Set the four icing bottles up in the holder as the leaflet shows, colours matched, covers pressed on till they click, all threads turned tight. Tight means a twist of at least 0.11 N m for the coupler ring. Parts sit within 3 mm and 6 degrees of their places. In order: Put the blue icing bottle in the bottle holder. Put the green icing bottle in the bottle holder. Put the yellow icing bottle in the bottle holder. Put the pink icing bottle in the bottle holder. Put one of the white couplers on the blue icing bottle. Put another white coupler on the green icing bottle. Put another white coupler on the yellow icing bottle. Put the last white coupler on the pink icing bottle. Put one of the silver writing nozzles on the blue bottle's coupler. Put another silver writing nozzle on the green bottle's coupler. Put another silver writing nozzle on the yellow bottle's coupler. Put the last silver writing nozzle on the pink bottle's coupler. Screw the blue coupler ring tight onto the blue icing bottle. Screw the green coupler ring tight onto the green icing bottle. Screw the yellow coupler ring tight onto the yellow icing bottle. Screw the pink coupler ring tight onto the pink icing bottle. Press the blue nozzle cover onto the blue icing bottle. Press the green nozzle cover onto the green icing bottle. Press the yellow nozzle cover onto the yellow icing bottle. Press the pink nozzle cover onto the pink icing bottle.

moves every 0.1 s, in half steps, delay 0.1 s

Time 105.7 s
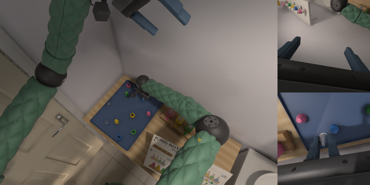C560 R495763384500600500424500565018e558651287 L513565330572567481452568556110e400629346

R588480433
R588480433498502501500
R590480433e550488435
R590482433499502498500
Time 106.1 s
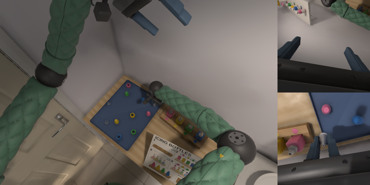C560 R515760370500600500425499566018e573648271 L514565329572567481452568556110e399629346

R588480434499502498500
R586482434
R590482433500502500500
R590482433
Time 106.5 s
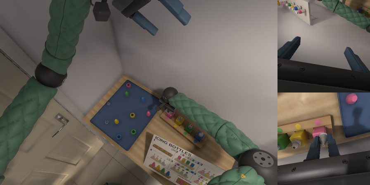C560 R533757357500600500425500567018e584644254 L513565329572567481452568556110e399629346

R586480434500502500500e531494430
R589482435e527494432
R587484436499504498500e523496437
R579498439e518504446
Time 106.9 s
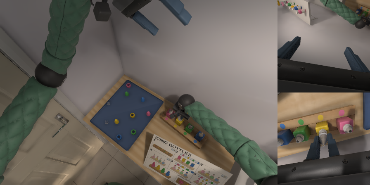C560 R553753343500600501426499568018e592642235 L514565329572567481452568556110e399629346

R566510449
R544518465
R522524481
R504516494500500500500
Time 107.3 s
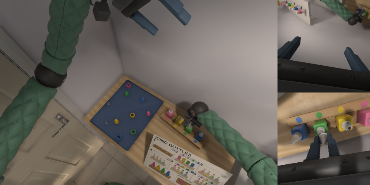C560 R567755333500600500427500569018e596642223 L513565329572567481452568556110e399629346

R499506498
hold
hold
hold
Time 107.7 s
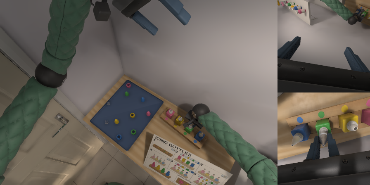C560 R568758332500600500427500569018e596643222 L513565330572567481452568556110e399629346

R497496497
R497498499
R497506499
R498516501
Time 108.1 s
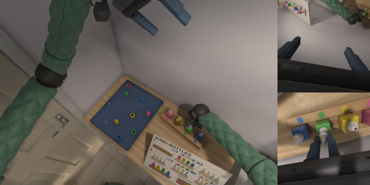C560 R568758332500600500427500569018e596643222 L514565329572567481452568556110e399629346

R497520499
R497520499
R497516499
R497512499500500500512
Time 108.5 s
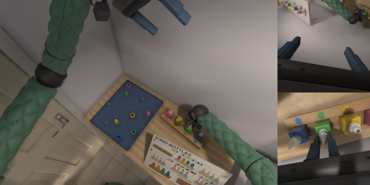C560 R568763332500600500427500569018e595646224 L513565330572567481452568556110e399629346

R497506497
hold
hold
hold
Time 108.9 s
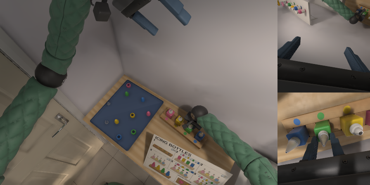C560 R568765332500600500427500569030e595646225 L513565329572567481452568556110e399629346

hold
R499478498
R497456499
R491426499e501476502
R477412501
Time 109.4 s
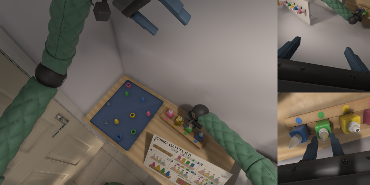C560 R568760332500600500427500569030e596645223 L514565330572567481452568556110e399629346

R442438505
R409478508500500500504
R391508512
R388518516e477510578
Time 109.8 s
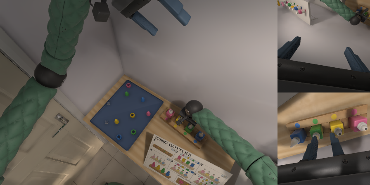C560 R555750334500600501427500569030e596641224 L513565329572567482452568556110e399629346

R387520514
R391518512
R388518509
R388518509e464520583
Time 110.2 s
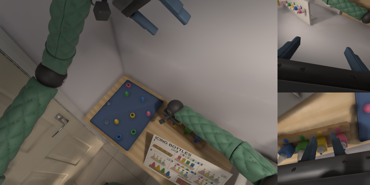C560 R532755337500600500427500569034e591643238 L513565330572567481452568556110e399629346

R388518511e460520584
R387518512e456520586
R388522511
R392518514
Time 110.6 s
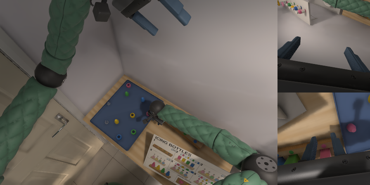C560 R509759340500600500427500569034e584645253 L513565329572567481452568556110e399629346

R391518512
R390520511e441532581
R390520511e439528580
R387518512e432532580
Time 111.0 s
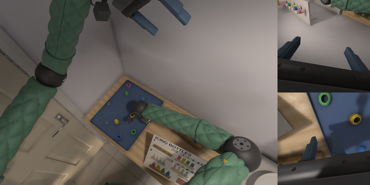C560 R487764343500600500427500569034e575651268 L513565330572567481452568556110e399629346

R388518511e429532577
R388518511
R389518513
R391520512
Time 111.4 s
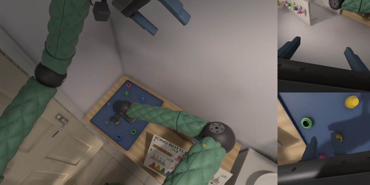C560 R465768346500600500427500569034e561655284 L513565330572567481452568556110e399629346

R388520511
R389518513
R391518512e413532558
R393518512
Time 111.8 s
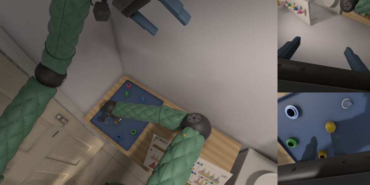C560 R442773349500600500427500569034e545663296 L513565330572567481452568556110e400629346

R405516509
R421514507500500500500
R444508505
R463504504
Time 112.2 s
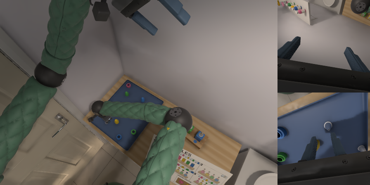C560 R424777351500600500427500569034e530668305 L513565330572567481452568556110e400628345

R483500500
hold
hold
hold
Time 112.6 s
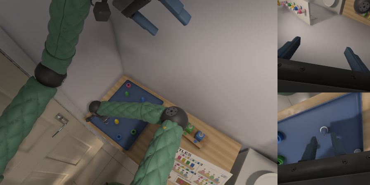C560 R421777352500600500427500569034e526669307 L514565329572567481452568556110e400628345

R497512499
R497530499
R497544497
R497546497
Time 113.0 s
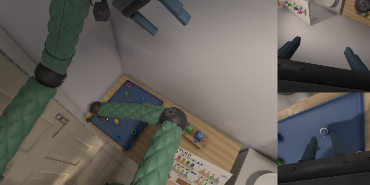C560 R421782352500600500427500569034e525671307 L513565330572567481452568556110e400628345

R497538499
R499526498
R499514498
hold
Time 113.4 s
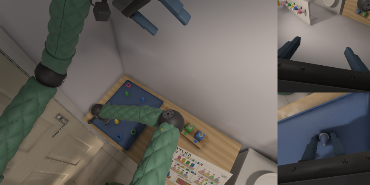C560 R421789352500600500427500569034e523676306 L513565330572567481452568556110e400628345

hold
R497496499500500500466
hold
hold
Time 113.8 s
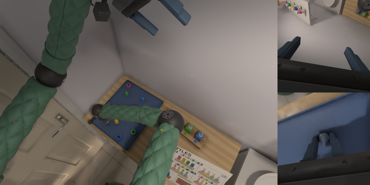C560 R421790352500600500427500569019e523676306 L513565329572567481452568556110e400628345

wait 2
R499494496
R499488498
R499474498
R506458498
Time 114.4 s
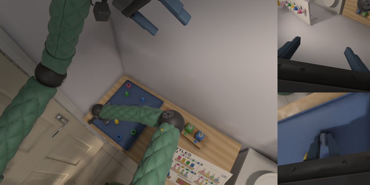C560 R421789352500600500427500569019e523676306 L513565330572567481452568556110e400628345

R526438496
R552426495e549450487
R580436495e565452475
R597454494
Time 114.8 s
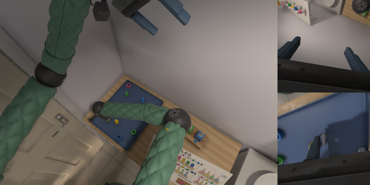C560 R427778351500600500427500569019e531668305 L513565330572567481452568556110e400628345

R609470492
R607478495
R607482495
R607482493
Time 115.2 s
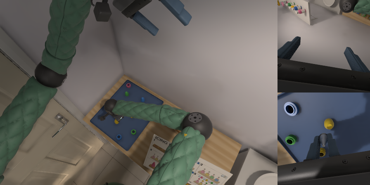C560 R449771350500600500427500569019e548660295 L514565329572567481452568556110e400629345

R609478492e562480446
R607478495e557476448
R607480495
R609482492
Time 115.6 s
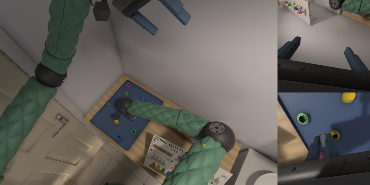C560 R471767350500600500427500569019e562655282 L513565330572567481452568556110e399629346

R609478494
R607478495
R607480493e538486449
R607480493e537484447
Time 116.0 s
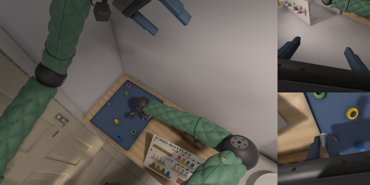C560 R495763348500600500427500569019e575651268 L514565329572567481452568556110e399629346

R607478495e533488448
R607480495e530494450
R609480494e528490450
R611478493
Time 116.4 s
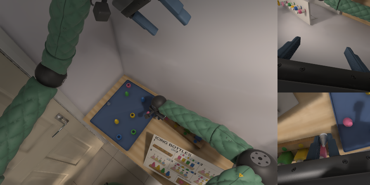C560 R517760347500600500427500569019e583647255 L513565330572567481452568556110e399629346

R609480492
R603482494
R590488495
R576496496
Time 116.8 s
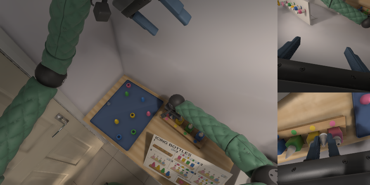C560 R541756346499600500427500569019e589644243 L514565329572567481452568556110e399629346

R548506496e499506503
R527510498
R508504499
hold
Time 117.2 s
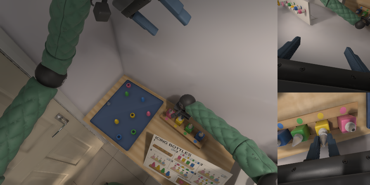C560 R553758346500600500427500569019e591644239 L513565330572567481452568556110e399629346

R497496497
hold
R497498497
R497506499
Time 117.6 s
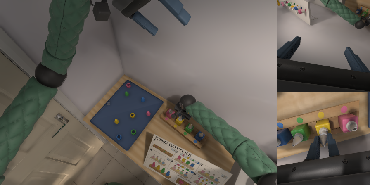C560 R553758346500600500427500569019e591644239 L513565330572567481452568556110e399629346

R497516499
R497520499
R497520497
R497516497
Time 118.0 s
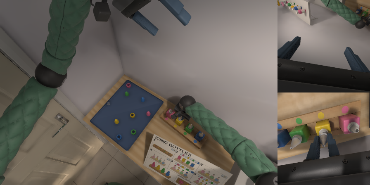C560 R553762346500600500427500569019e590646240 L513565330572567481452568556110e399629346

R497514497500500500511
R497506499
hold
hold
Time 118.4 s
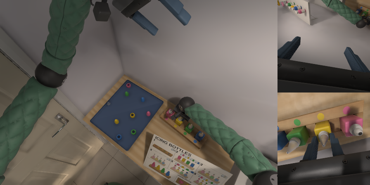C560 R553765346500600500427500569030e590647241 L513565330572567481452568556110e399629346

hold
hold
R497478497
R497456497
R495432498
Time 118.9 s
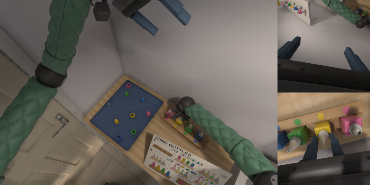C560 R553762346500600500427500569030e590647240 L514565330572567481452568556110e399629346

R489422500e500474504
R476436505500496500500
R461462511499490498500
R441492519499482498500
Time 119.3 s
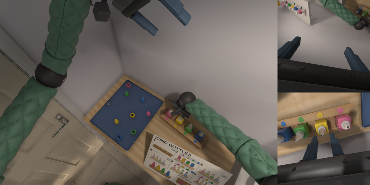C560 R549749347500600500425500566030e591641239 L513565329572567482452568556110e399629346

R422506526500474500500
R407518530500470500500
R398520531500468500500e459516582
R390522532500468500500e451520590
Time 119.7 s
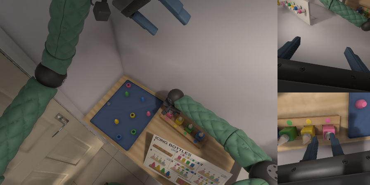C560 R534752353500600500415500553030e587643247 L513565330572567481452568556110e399629346

R394520531500470500500e450520586
R394520531500468500500
R392522531502468499500
R395520533502468499500
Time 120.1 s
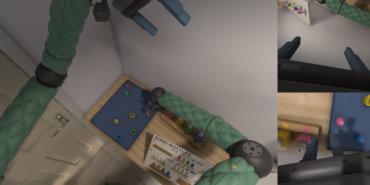C560 R512757360500600500405500531030e578645264 L513565330572567481452568556110e399629346

R395522533500468500500
R395520533500468500500e431524581
R394522531500470500500
R392522531500468500500
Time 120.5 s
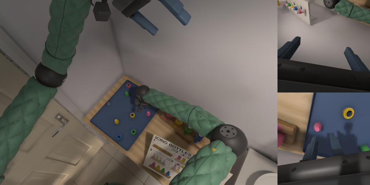C560 R491762367501600500400501509030e566649279 L513565330572567481452568556110e399629346

R395520533501468502500
R395520533501468502500
R394522531502468499500e414530566
R392522531502468499500
